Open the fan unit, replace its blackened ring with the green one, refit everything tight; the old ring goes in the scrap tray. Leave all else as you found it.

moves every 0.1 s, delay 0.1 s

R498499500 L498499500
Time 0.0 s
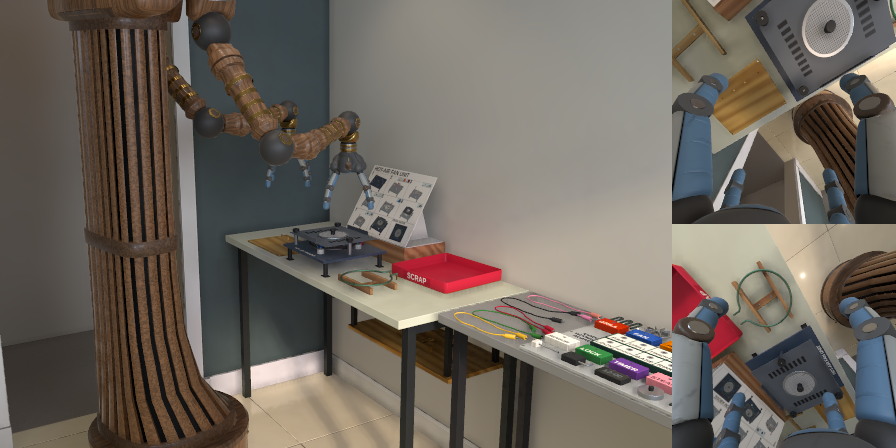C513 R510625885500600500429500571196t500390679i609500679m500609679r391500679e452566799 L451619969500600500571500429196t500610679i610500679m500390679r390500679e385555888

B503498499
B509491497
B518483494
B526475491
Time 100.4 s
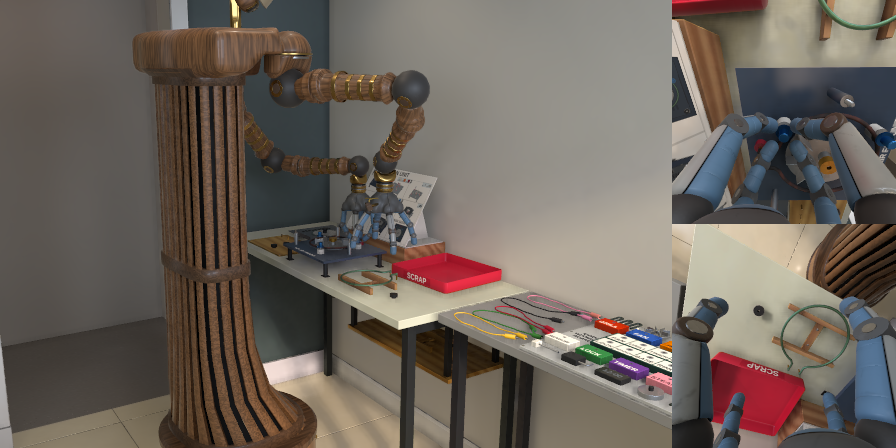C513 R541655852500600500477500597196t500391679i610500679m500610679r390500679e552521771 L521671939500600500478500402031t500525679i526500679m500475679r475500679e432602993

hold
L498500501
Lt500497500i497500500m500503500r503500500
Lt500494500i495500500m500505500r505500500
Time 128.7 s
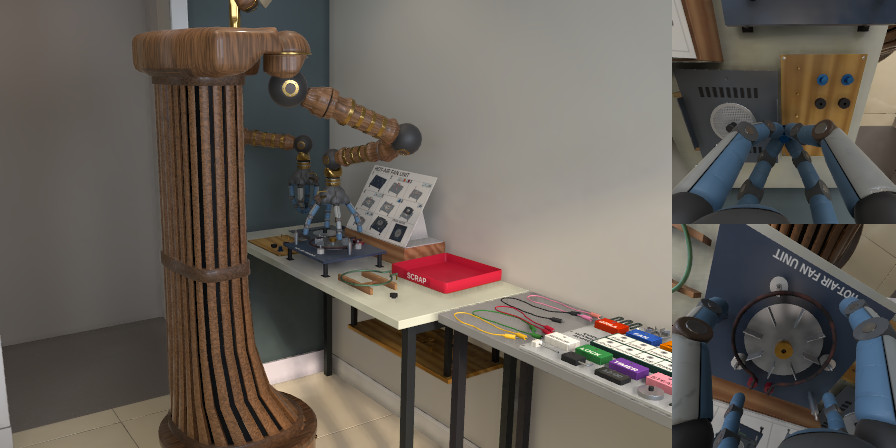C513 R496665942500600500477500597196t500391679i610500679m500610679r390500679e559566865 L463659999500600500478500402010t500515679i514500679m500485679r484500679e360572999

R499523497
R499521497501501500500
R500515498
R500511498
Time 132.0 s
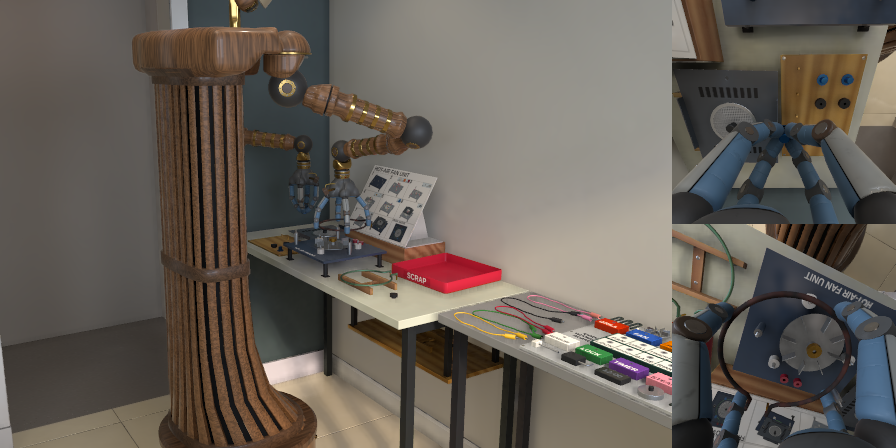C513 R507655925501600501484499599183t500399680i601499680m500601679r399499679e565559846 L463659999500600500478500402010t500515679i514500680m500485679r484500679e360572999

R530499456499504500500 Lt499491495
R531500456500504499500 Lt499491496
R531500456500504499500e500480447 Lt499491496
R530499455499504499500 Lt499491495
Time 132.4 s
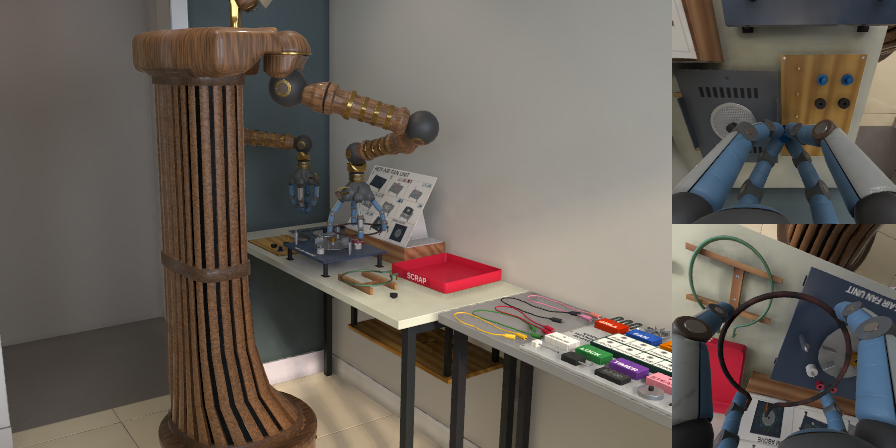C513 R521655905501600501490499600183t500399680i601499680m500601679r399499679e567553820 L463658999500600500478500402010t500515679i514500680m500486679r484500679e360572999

R531499455499504499500 Lt499491495
R531499456500504500500 Lt499491495
R534500461500504500500e489480457 Lt499491495r518500489
R540502468499504499500e492479468 Lt499491495
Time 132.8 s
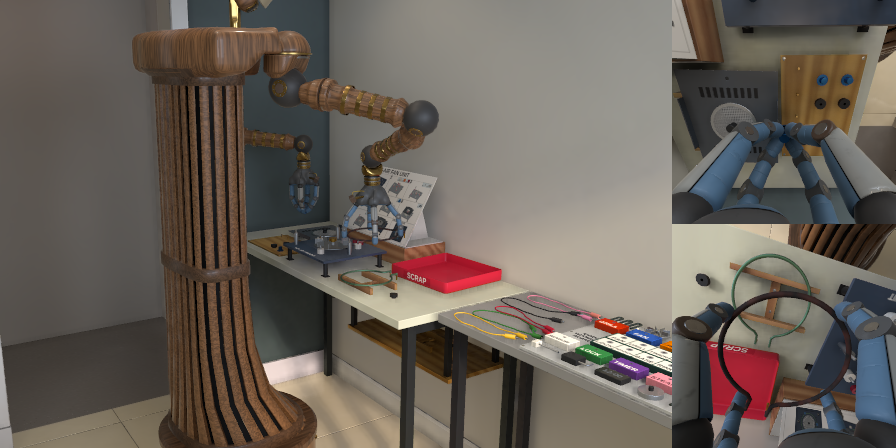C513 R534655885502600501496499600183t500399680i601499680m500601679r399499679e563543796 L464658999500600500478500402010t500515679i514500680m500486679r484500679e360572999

R546504479499505499500e495484482 Lt499491495
R550505494500505499500e499491495 Lt499491495
R551506505500504499500e503497506 Lt499491495
R550507513500504499500e506503515 Lt499491495m499516491
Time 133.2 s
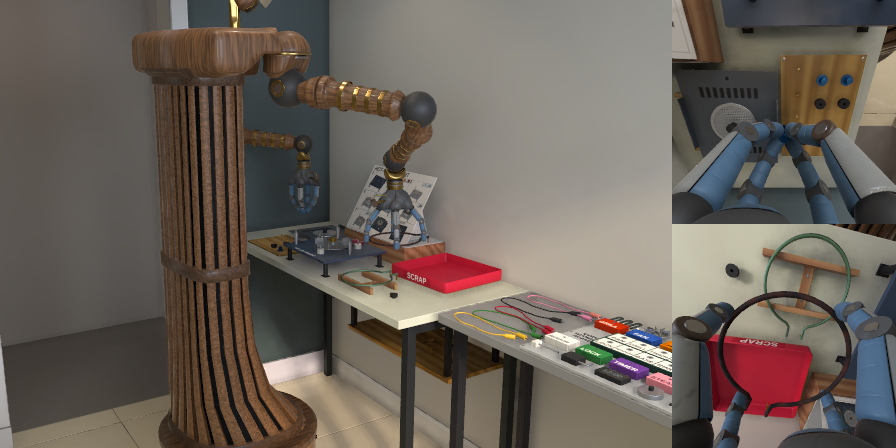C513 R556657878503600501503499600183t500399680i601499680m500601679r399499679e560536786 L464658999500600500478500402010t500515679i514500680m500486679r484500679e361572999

R549508517500504498500e508505520 Lt499490495
R548508517500504498500t500514502i474500504r526502504e508506522 Lt499490495
R548507517501504499500e507509523 Lt499491495
R548508517501504499500e507510525 Lt499491495
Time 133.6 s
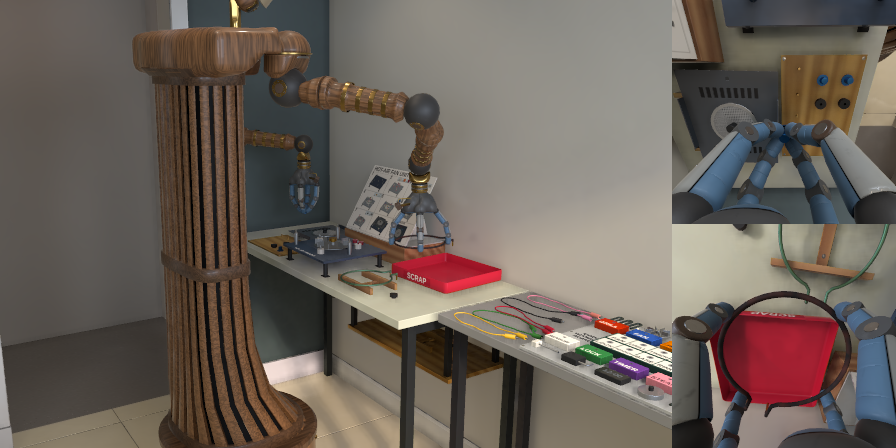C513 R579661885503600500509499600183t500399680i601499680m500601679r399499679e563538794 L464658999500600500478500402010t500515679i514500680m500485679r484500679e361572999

R545514516500503498500e506515527 Lt499490495
R539523514500503498500e504522529 Lt499490495
R527530510501503498500e501525524 Lt499491495
R511532504501503498500e498524516 Lt499491495
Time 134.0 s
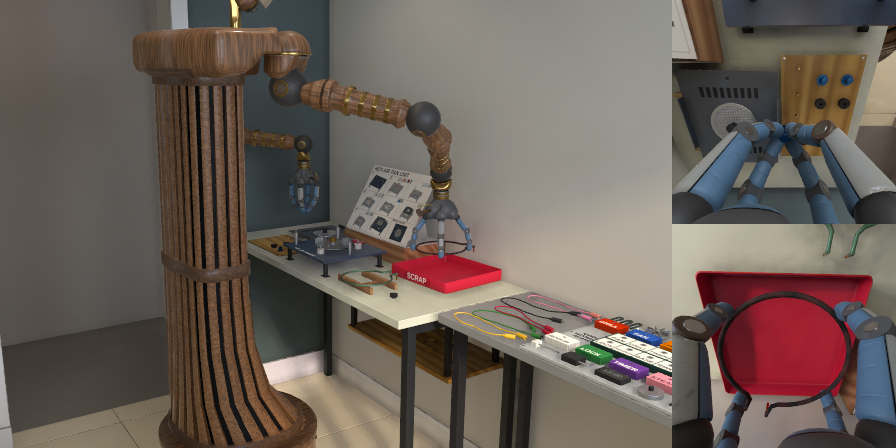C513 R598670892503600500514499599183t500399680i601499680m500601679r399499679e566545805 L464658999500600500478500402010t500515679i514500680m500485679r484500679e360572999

R500524500e497518508 Lt499490495
R497510498e499509505 Lt499490495
Lt499490495
Lt499490495
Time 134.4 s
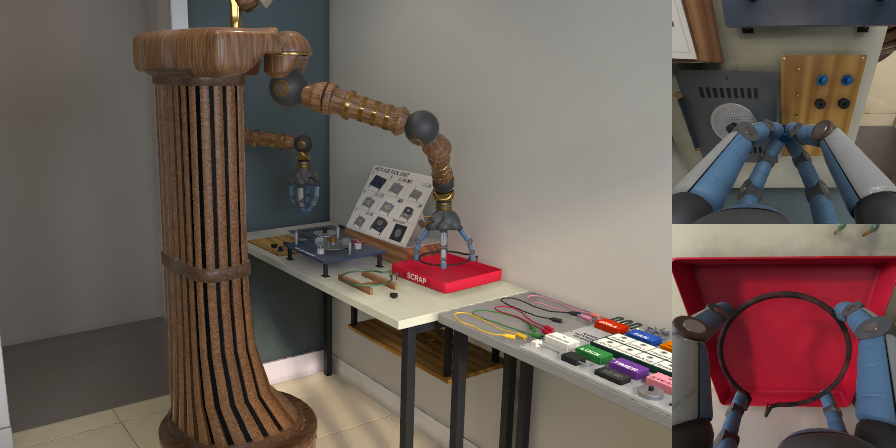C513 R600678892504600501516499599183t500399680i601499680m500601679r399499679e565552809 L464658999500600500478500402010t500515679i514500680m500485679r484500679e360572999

Lt499490495
R499499500 Lt499490495i485501492
Lt499490494
R498499500 Lt499490494
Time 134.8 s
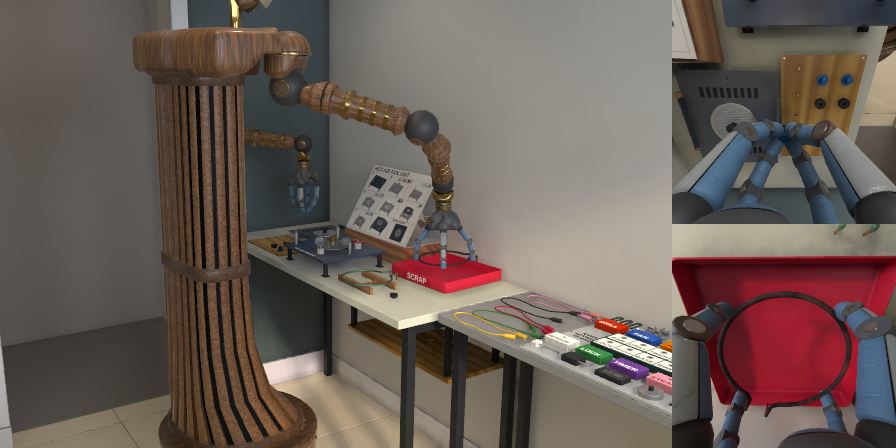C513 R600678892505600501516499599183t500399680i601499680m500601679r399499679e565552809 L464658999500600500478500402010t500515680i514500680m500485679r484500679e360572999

Lt499490494
Lt499490495
Lt499490495
Lt499490495
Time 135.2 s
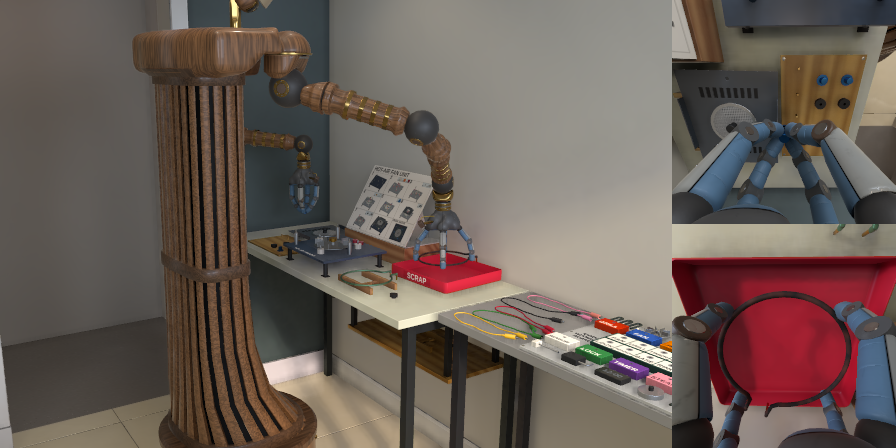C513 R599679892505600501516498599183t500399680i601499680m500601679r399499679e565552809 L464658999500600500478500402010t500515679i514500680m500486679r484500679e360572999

R499501500 Lt499490495
R499512500 Lt499490494
R499523499 Lt499490494
R499524499 Lt499490494
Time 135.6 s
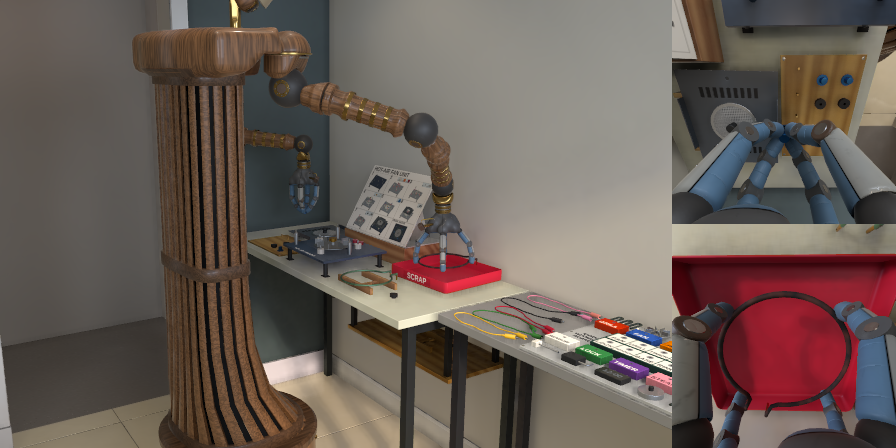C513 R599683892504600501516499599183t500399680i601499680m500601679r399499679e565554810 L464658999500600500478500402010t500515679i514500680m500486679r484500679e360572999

R499520499t500513502m499474504r526501504e497513509 Lt499490495
R499515499e498510509 Lt499490495
R498511499e498509507 Lt499490495
R499506499e499506505 Lt499490494
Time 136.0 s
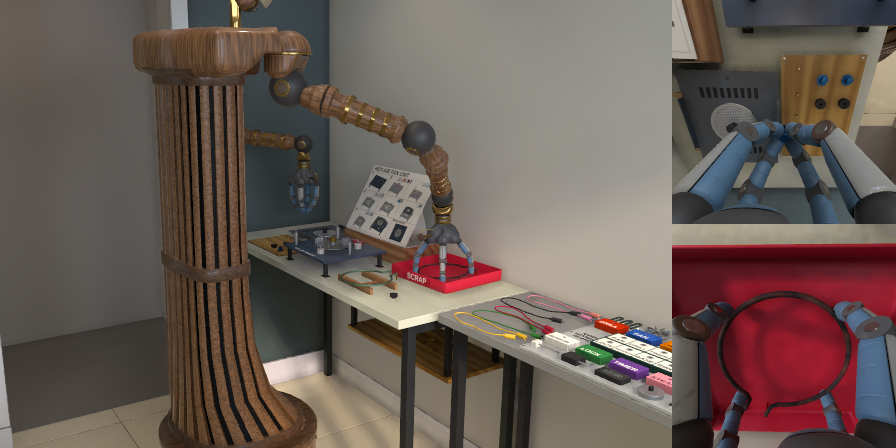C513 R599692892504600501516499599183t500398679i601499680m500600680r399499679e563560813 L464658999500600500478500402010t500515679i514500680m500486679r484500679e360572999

Lt499490494m500515491
Lt499490494
Lt499490495r518501489
Rt500510503i480501504m499481504r520501504 Lt499490495
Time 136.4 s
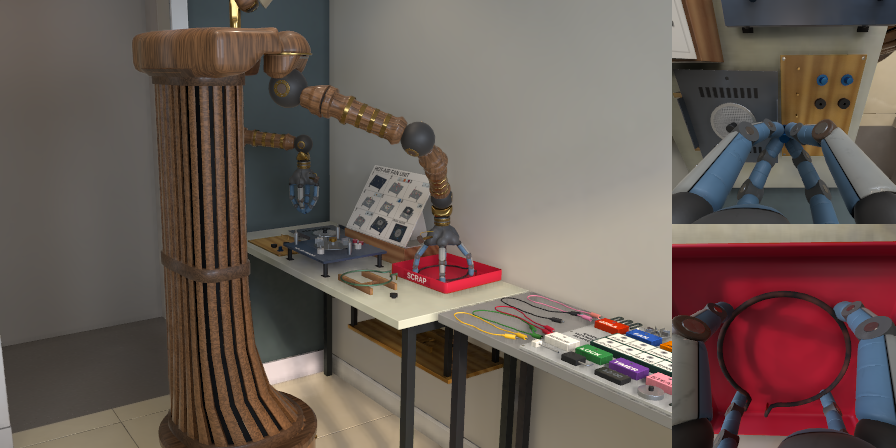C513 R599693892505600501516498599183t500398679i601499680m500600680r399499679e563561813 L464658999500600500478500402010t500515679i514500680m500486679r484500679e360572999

Rt500503501i493500502m500494502r507500502 Lt499490494
Rt500499500i501500500m500501500r499500500 Lt499490494
Rt500499500i501500500m500501500r499500500 Lt499490494
Rt500498500i502500500m500502500r498500500 Lt499490495
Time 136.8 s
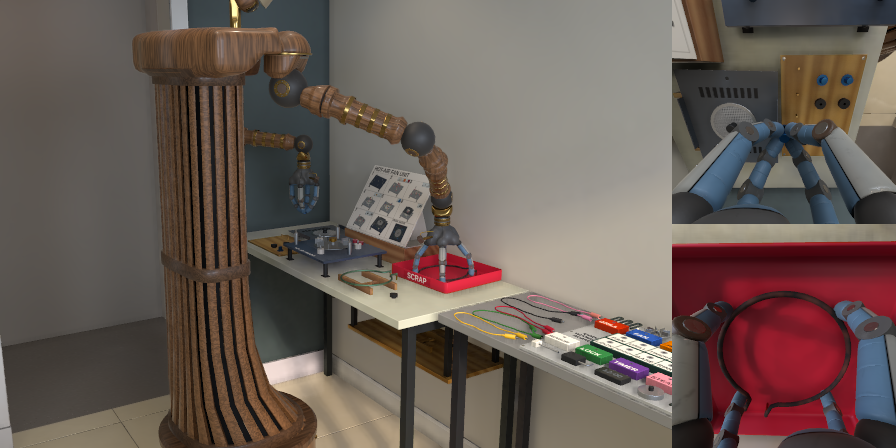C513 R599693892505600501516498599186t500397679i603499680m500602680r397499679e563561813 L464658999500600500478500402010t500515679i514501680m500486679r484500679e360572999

Rt500498500i502500500m500502500r498500500 Lt499490495
Rt500494500i504500500m500505500r495500500 Lt499490495
Ri504501500m500505500r495501500 Lt499489494r518500489
Ri504501500m500504500 Lt499489494
Lt499490494i485500491
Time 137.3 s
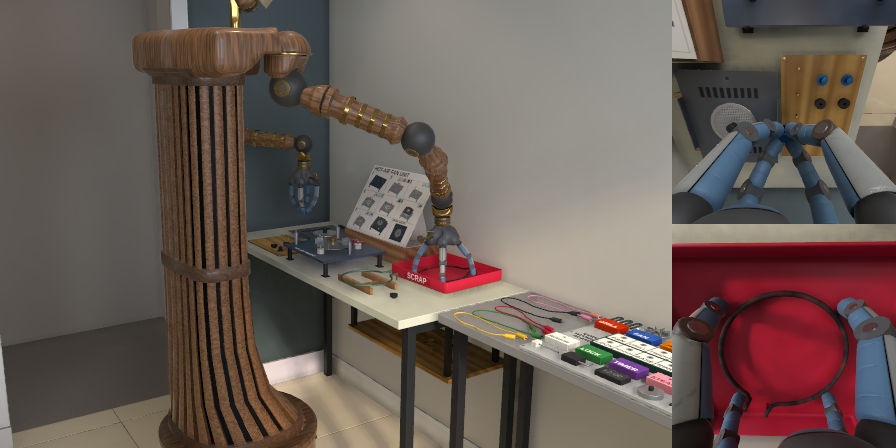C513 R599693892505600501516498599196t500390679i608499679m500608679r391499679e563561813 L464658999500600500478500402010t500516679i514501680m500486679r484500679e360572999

Rm500501500 Lt499490494
Lt499490495m499515492
Lt499490495
Lt499490495
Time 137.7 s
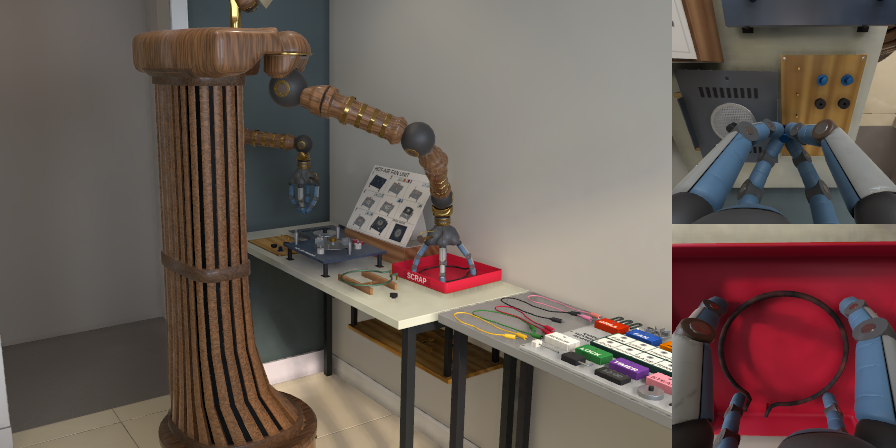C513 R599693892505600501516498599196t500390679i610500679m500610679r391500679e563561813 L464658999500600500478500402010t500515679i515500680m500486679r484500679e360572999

Lt499489494
R499498500 Lt499489494
R499490500 Lt499490494
R499480499 Lt499490494
R497470498500498500500 Lt499490494
R490465497500496501500e505476490 Lt499490495
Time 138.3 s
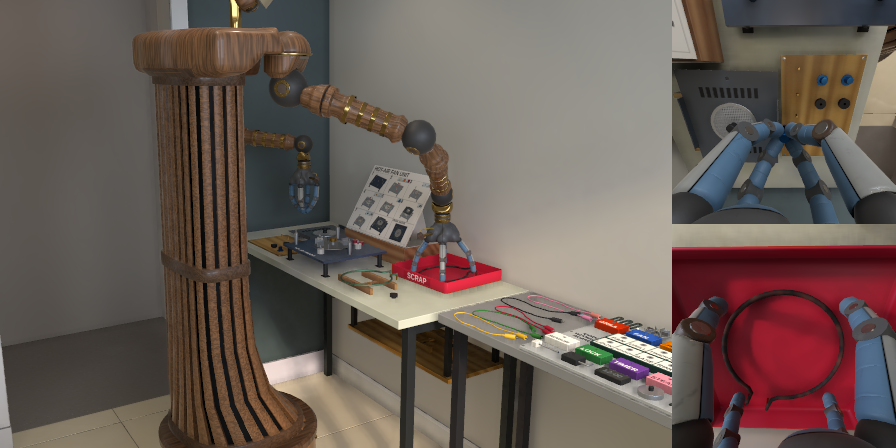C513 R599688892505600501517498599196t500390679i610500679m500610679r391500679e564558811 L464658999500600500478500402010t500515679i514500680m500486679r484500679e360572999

R476469492500495501500e504476487 Lt499490495
R460478486499494501500 Lt499490495
R451488483499493501500 Lt499489494
R449496483500493502500e496495483 Lt499489494
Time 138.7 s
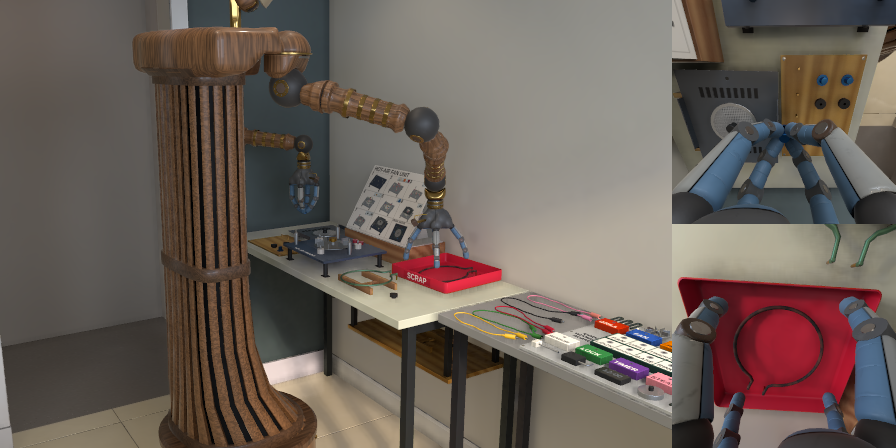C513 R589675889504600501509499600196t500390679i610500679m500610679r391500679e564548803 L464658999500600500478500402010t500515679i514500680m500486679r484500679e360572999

R448500482500493502500 Lt499490494
R448500483499493502500 Lt499490494
R448500483499493502500 Lt499490494
R448500483499493501500e495503489 Lt499490495
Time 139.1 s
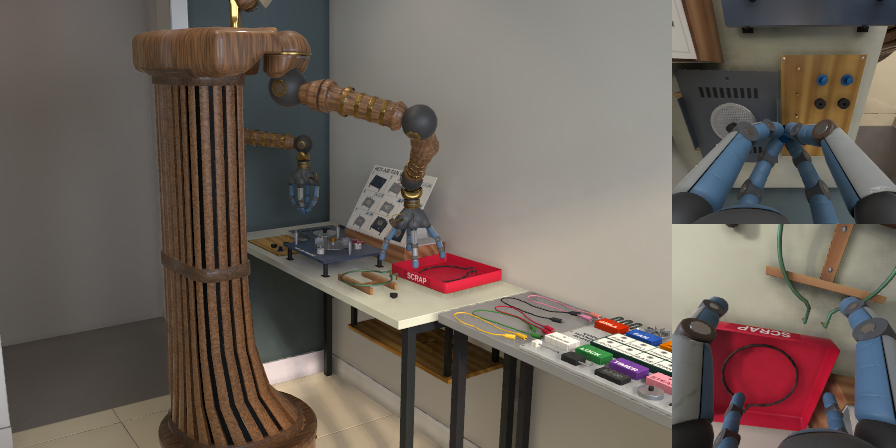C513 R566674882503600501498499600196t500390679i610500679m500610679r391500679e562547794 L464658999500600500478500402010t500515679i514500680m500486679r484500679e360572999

R448500483499493501500e496502491 Lt499490495
R448500483500493502500e495504492 Lt499490495
R448501483500493502500 Lt499489494
R452504483499494501500 Lt499489494
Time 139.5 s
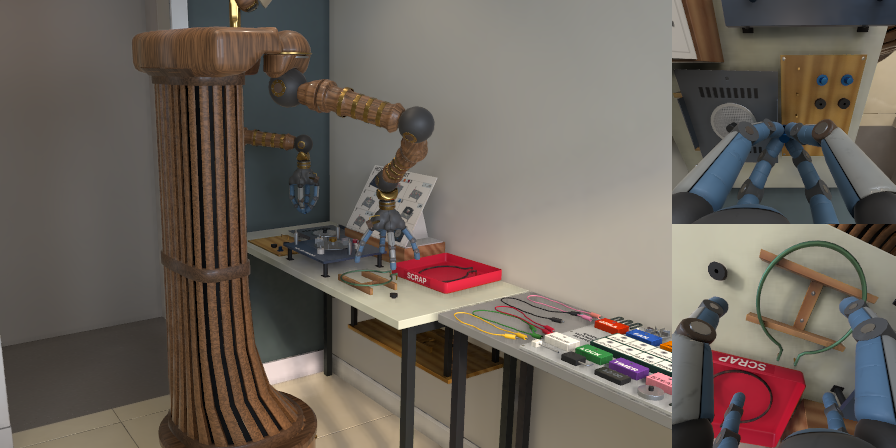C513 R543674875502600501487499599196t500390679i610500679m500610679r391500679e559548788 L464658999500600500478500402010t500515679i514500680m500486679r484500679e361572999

R465510487499495501500 Lt499490494
R478515493500495501500 Lt499490494
R490511497500497501500 Lt499490494
Lt499490495
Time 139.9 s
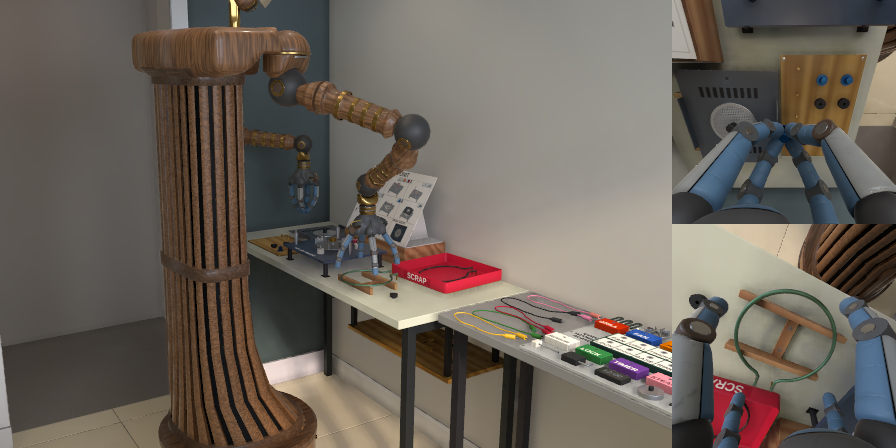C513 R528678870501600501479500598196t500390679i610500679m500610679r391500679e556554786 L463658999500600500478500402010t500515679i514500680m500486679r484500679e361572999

Lt499490495
Lt499490495
Lt499489494
Lt499489494
Lt499490494m500515491
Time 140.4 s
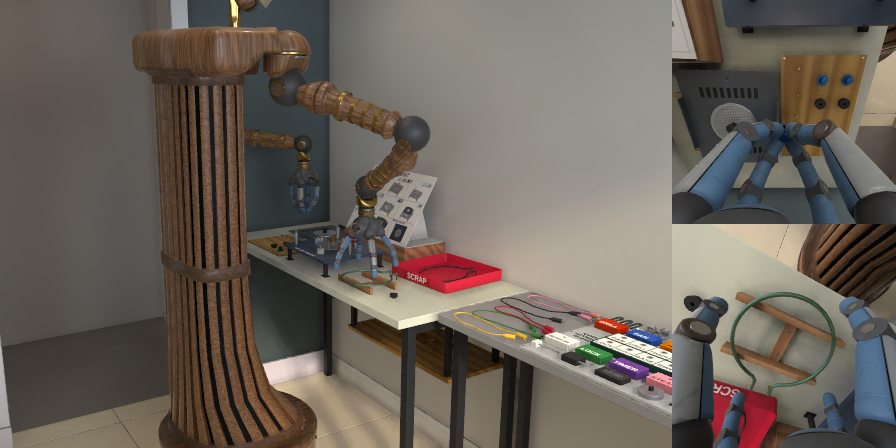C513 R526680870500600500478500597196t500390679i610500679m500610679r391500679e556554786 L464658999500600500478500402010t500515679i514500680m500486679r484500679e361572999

Lt499490494
Lt499490494
R499501499 Lt499490495
R500510499500499500500 Lt499490495
R501521499 Lt499490495
R500521500 Lt499489495m500514492
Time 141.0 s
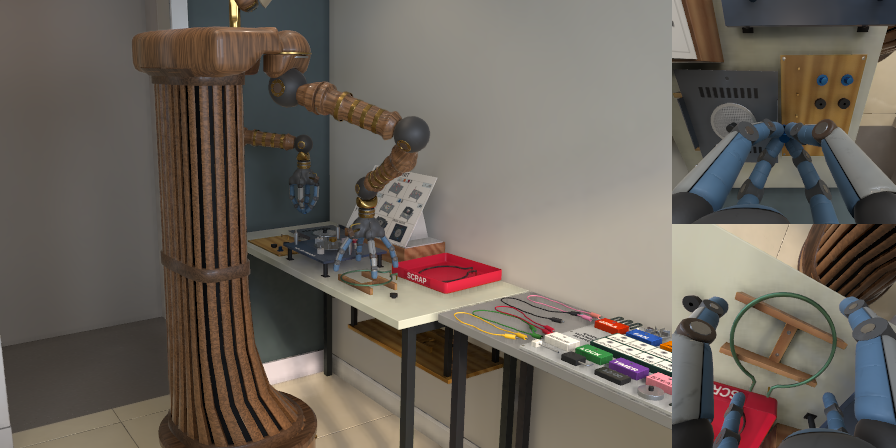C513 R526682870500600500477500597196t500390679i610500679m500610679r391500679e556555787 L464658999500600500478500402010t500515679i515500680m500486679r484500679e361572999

R500515500500499500500 Lt499490495
R499511499 Lt499490494
R499508499 Lt499490494
R499504499 Lt499490494
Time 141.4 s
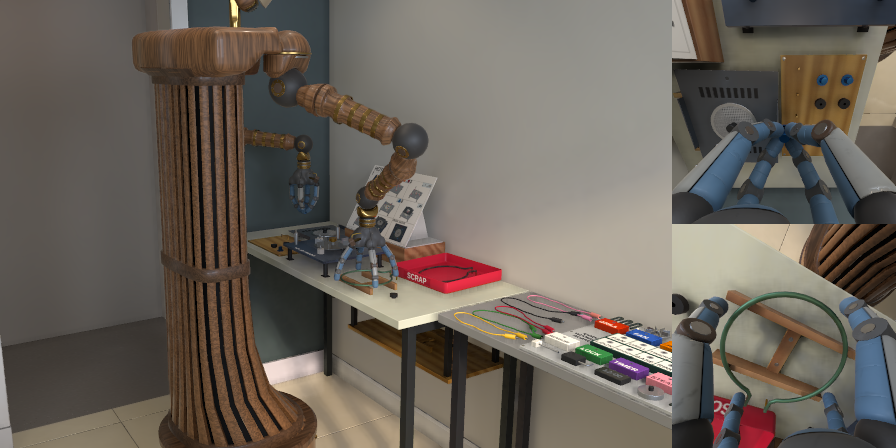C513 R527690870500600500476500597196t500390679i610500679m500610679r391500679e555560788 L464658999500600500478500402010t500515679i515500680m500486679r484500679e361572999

Lt499490494
Rt500503500i498500500m500498500r502500500 Lt499490494
Rt500508500i492500500m500492500r508500500 Lt499490494
Rt500512500i489500500m500488500r512500500 Lt499490494
Rt500510499i490500499m500490499r511500499 Lt499490495
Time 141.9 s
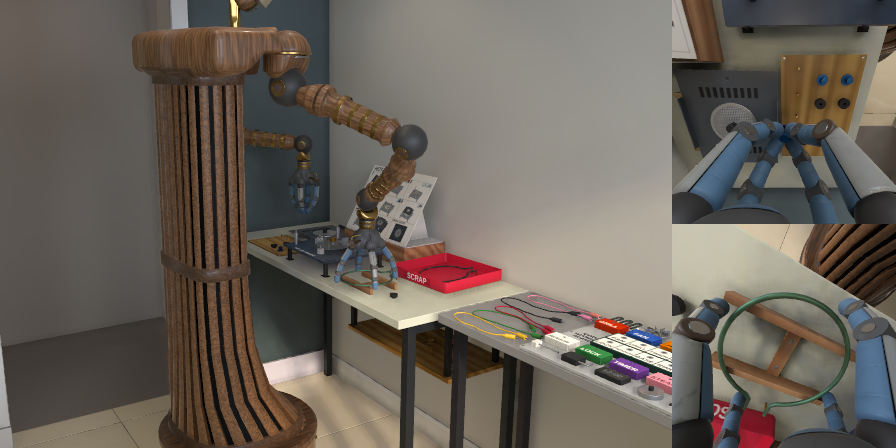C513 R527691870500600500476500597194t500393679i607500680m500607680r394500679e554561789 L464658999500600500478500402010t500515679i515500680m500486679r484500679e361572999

Rt500503500i501500500m500501500r500501500 Lt499490495
Rt500502502i491500503m500491503r509501503 Lt499490495
Rt500508504i480500505m500480505r520500505 Lt499489494
Rt500514504i472500505m500471505r527500505 Lt499489494i485501491
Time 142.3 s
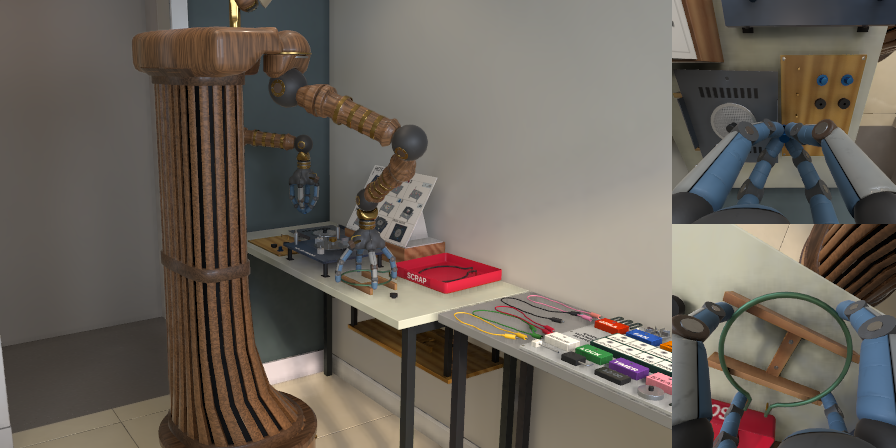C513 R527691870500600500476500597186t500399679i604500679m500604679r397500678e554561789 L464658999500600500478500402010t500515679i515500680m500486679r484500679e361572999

Rm499474504 Lt499490494
Rr525502504 Lt499490494
Ri474502504 Lt499490495
Lt499490495
Lt499490495
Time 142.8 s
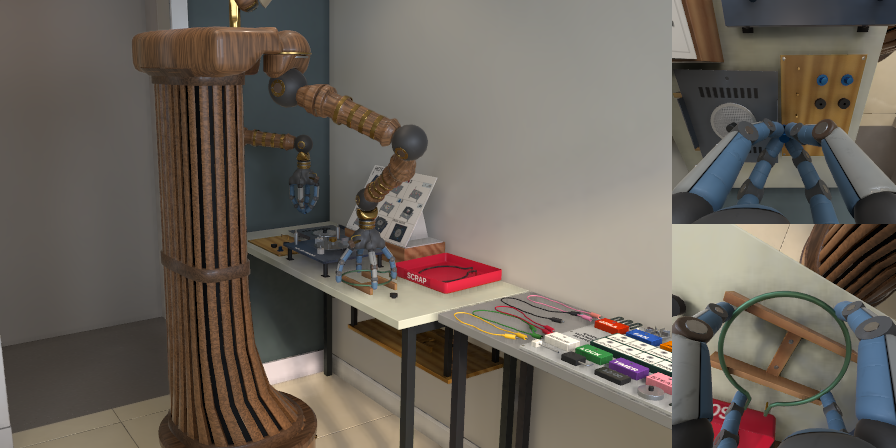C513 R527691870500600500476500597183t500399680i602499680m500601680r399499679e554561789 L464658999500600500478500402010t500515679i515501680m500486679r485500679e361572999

Lt499490494
R499493500 Lt499490494
R499484500 Lt499490494r518501489
R500471499 Lt499490495
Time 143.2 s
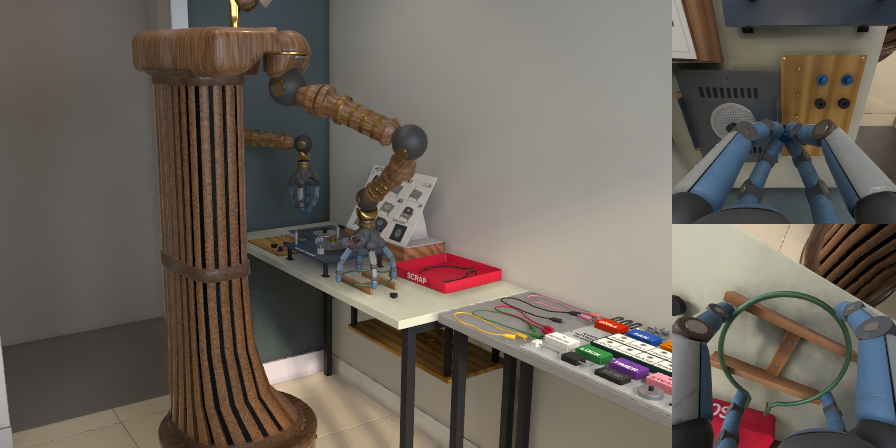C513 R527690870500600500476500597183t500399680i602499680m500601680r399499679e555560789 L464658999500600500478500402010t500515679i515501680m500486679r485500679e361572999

R500460499 Lt499490495
R499453500 Lt499490495
R498449501e509464499 Lt499489494
R494451509499501500500 Lt499489494
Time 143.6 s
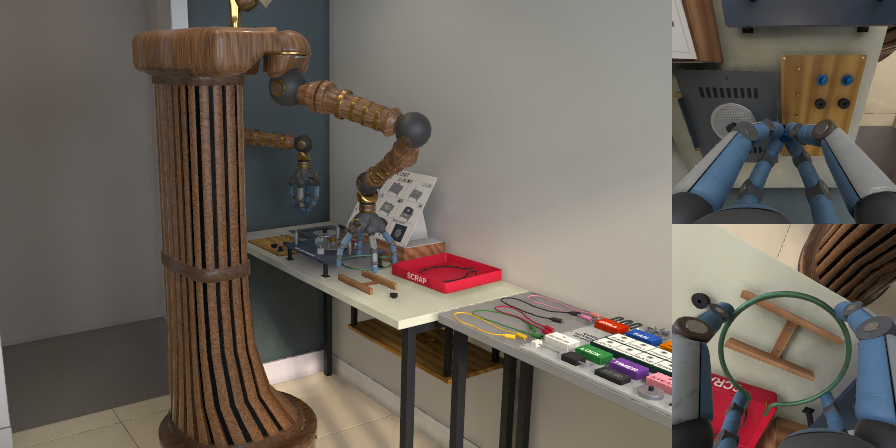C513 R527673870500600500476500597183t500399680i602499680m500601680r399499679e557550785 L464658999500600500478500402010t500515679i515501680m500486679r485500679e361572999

R490456520 Lt499490494
R485469532 Lt499490494
R480484542 Lt499490495
R477494547 Lt499490495
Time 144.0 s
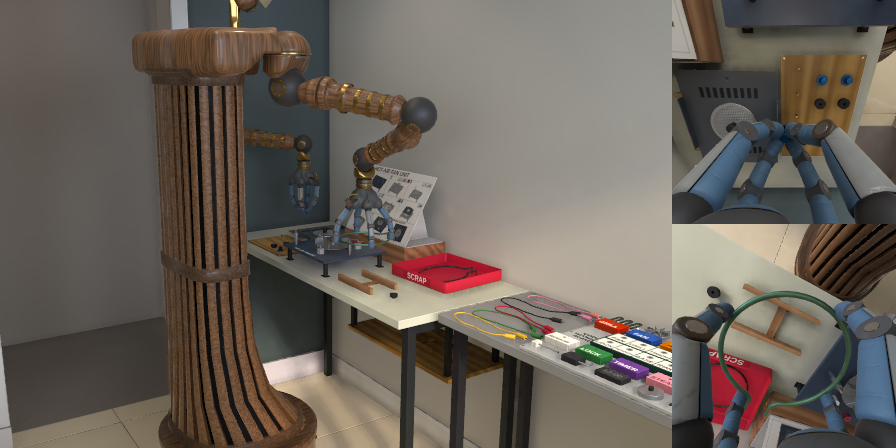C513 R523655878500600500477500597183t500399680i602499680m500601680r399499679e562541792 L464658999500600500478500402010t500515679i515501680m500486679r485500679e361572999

R477498548m500475504r525503504e510522556 Lt499490495
R477499547501500500500e506521556 Lt499489494m499514492
R476499546e502521555 Lt499489494
R477499546e499519555 Lt499490494
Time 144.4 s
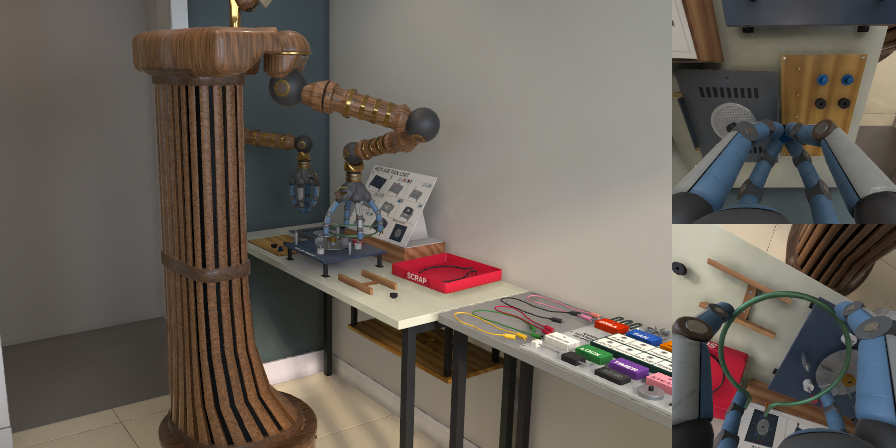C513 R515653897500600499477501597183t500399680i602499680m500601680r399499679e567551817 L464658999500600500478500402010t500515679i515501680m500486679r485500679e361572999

R477499547e496517555 Lt499490494
R477500547501500500500e493516554 Lt499490494
R478500546e491513552 Lt499490495
R478503545e487514550 Lt499490495
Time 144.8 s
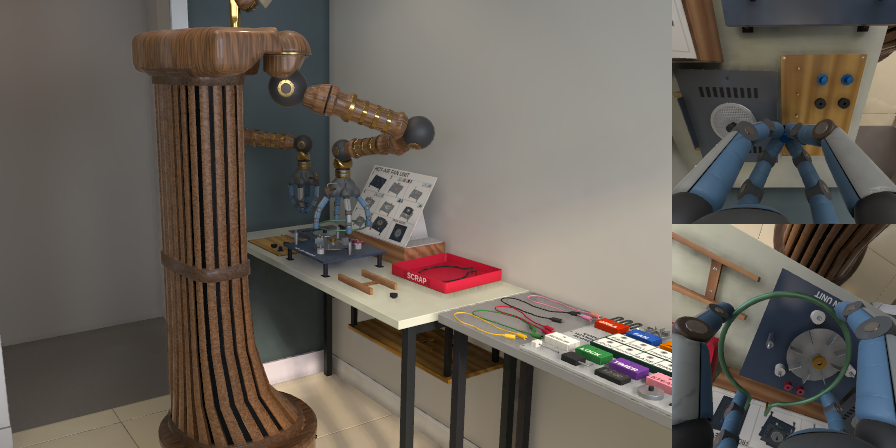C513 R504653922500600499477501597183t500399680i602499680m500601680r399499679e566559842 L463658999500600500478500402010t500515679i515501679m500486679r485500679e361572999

R479509543e485515545 Lt499490495
R485522530e485517531 Lt499489494i484500491
R492533515501501500500e487519515 Lt499489494
R498530504e492516504 Lt499489494
